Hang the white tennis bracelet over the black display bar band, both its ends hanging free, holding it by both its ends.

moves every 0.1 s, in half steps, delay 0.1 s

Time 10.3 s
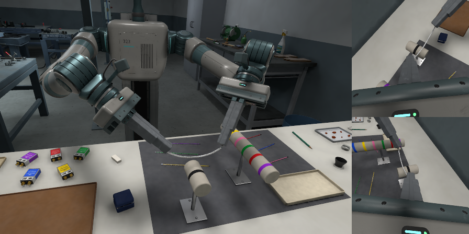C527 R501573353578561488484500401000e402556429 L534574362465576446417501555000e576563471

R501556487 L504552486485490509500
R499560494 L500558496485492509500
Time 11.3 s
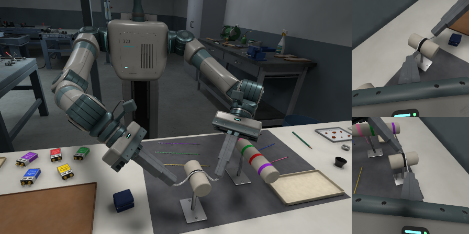C527 R505595350578561486482500402000e408564432 L533596357463565434412500548000e577582480

R512514507 L482514498
hold
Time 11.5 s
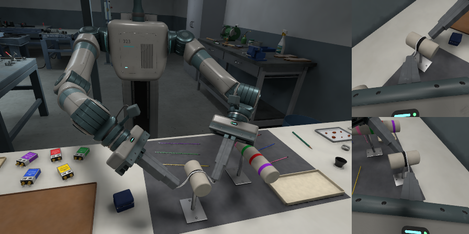C527 R507598350578561485482500402000e409565433 L532598357463565433412500548000e575583480

hold
R498498503
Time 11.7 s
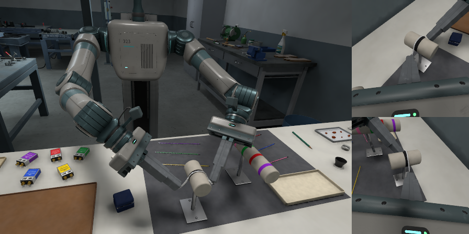C527 R508599350578561486482500402000e410566433 L531599357463565433412500548000e575584480

hold
hold
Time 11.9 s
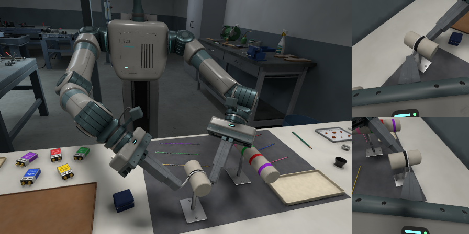C527 R508599350578561485482500402000e410566433 L531600357464565433412500548000e575584480

hold
R497496505
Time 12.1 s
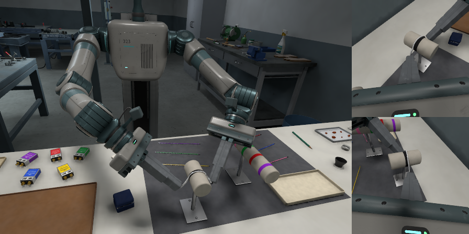C527 R508599350578561485482500402000e410566433 L531600357463565433412500548000e575584480

hold
hold
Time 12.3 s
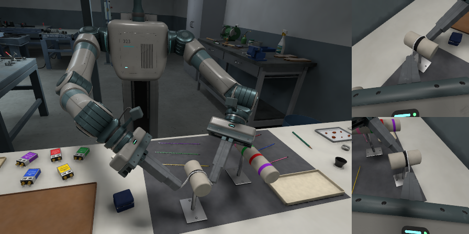C527 R508599350578561485482500402000e410566433 L531600357464565433412500548000e575584480

R495496504
hold
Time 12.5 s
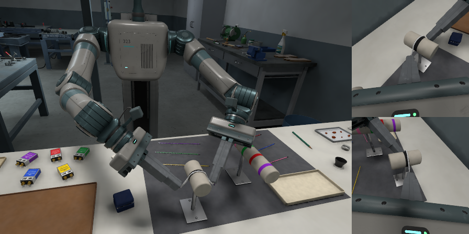C527 R508599350578561485482500402000e410566433 L531600357464565433412500548000e575584480

hold
hold
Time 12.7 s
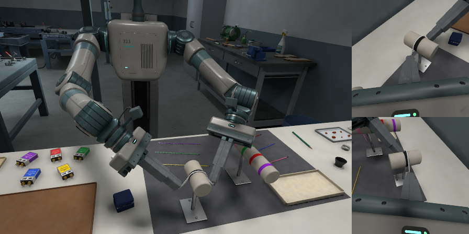C527 R507599351578561485482500402000e409566433 L531600357463565433412500548000e575584480

R498498503500500500518 L499496502500500500518
hold
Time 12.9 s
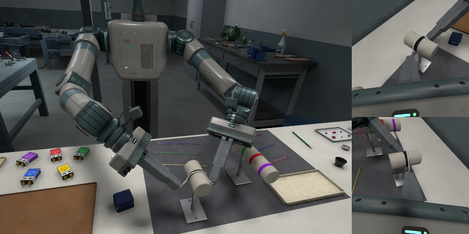C527 R507599351578561485482500402000e409566433 L531600357463565433412500548000e575584480

hold
hold
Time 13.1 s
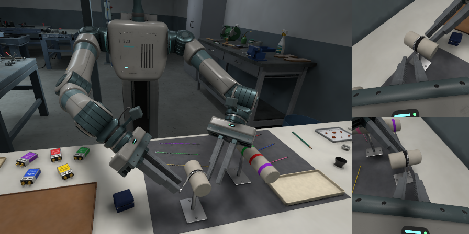C527 R507599351578561485482500402018e410566433 L531599357463565434412500548018e575584480

R495496504 L500496504
R482490506 L507490511
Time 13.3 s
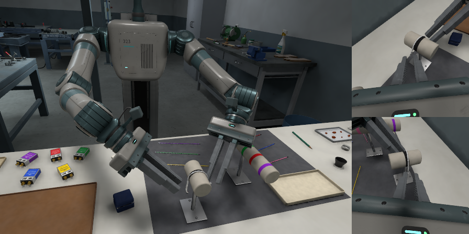C527 R507599351578561485482500402018e410566433 L531599357463565434412500548018e575583480

R466480505 L518480520
R450466505e466506498 L529464532
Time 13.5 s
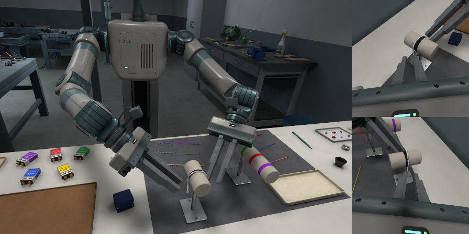C527 R507599351578561485482500402018e409566433 L531599357463565434412500548018e575583480

R440454505500500500532e454502498 L536450541500500500532
R436440508 L534436547
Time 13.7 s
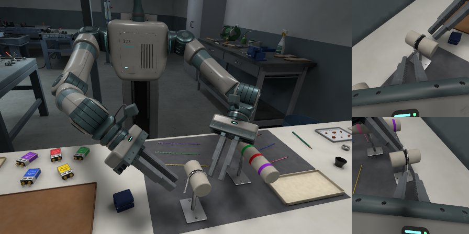C527 R504597351578561485482500402018e405567432 L533597359464565433412500548018e577583481

R435430510 L533426549
R443426512 L524424545e527476514
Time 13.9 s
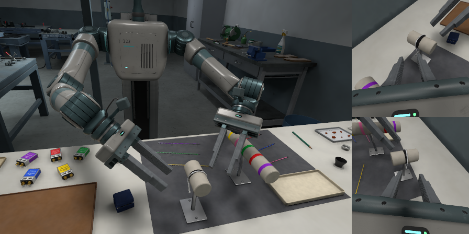C527 R500594351578561485482500402049e401567432 L536594362464565433412500548039e581581484

R450430512 L518428539
R462440512 L512438531
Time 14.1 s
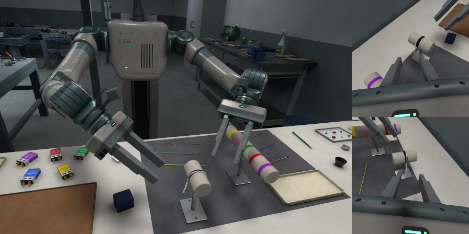C527 R494587352578561485481500402050e396566431 L539587366464565433412500548050e584579486

R473450509 L509450524
R481468507 L504466517
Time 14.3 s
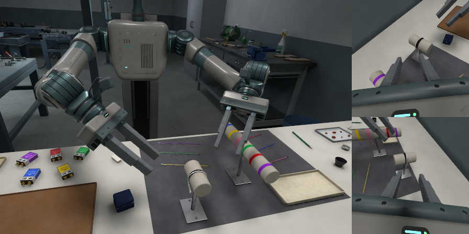C527 R491582352578561485481500402050e393564431 L540582369464565433412500548050e585577486

L501482510
R495492504
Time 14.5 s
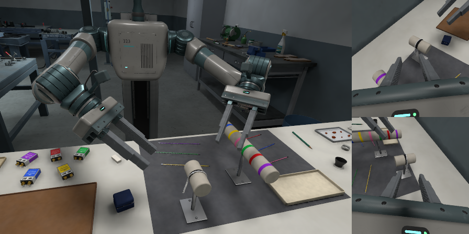C527 R489579353578561485482500402050e391563430 L541578370463565433412500548050e586576487

hold
hold
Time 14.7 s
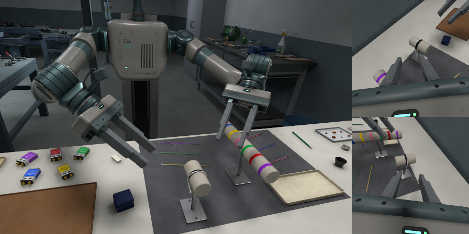C527 R489578353578561485482500402050e391563430 L541578371463565434412500548050e587575487

hold
hold
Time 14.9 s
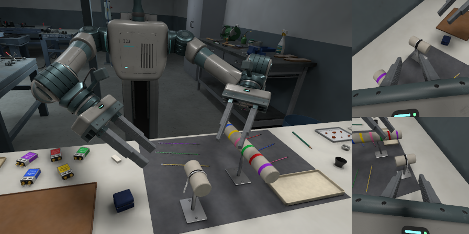C527 R489578353578561485482500402050e391563430 L541578371463565434412500548050e587575487

hold
hold
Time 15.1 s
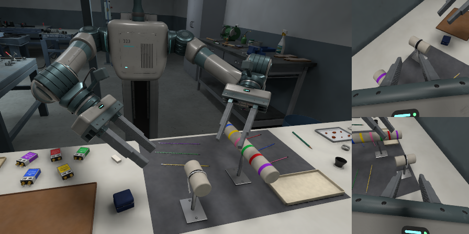C527 R489578353578561485482500402050e391563430 L541578371463565434412500548050e587575487

hold
hold
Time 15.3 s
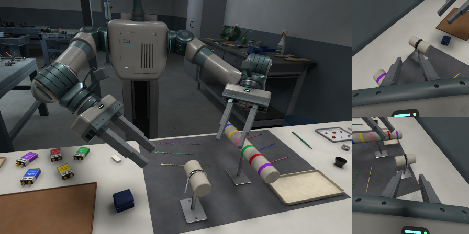C527 R489578353578561485482500402050e391563430 L541578371463565434412500548050e587575487

hold
hold
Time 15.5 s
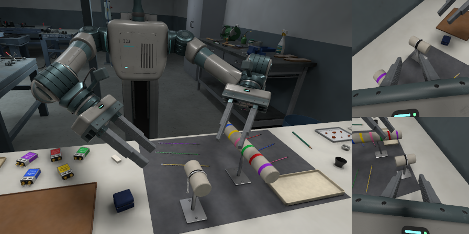C527 R489578353578561485482500402050e391563430 L541578371463565434412500548050e587575487

hold
hold
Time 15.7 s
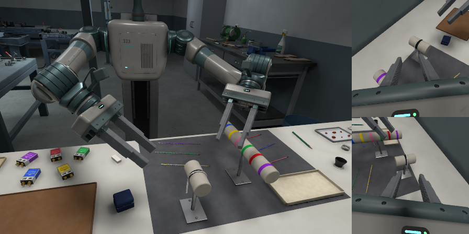C527 R489578353578561485482500402050e391563430 L541578371463565434412500548050e587575487

hold
hold
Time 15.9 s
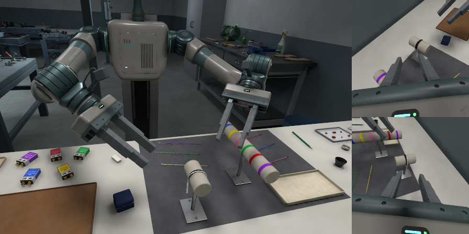C527 R489578353578561485482500402050e391563430 L541578371463565434412500548050e587575487

hold
hold
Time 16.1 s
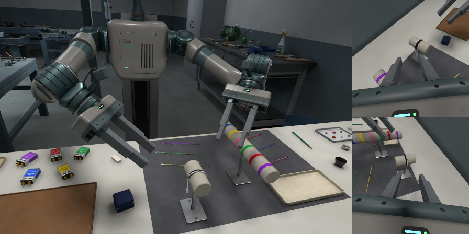C527 R489578353578561485482500402050e391563430 L541578371463565434412500548050e587575487

hold
hold
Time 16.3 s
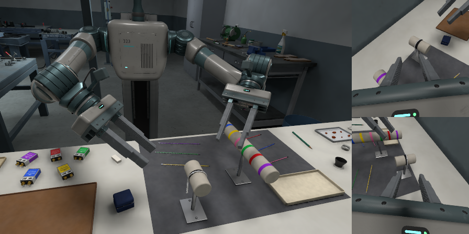C527 R489578353578561485482500402050e391563430 L541578371463565434412500548050e587575487

done
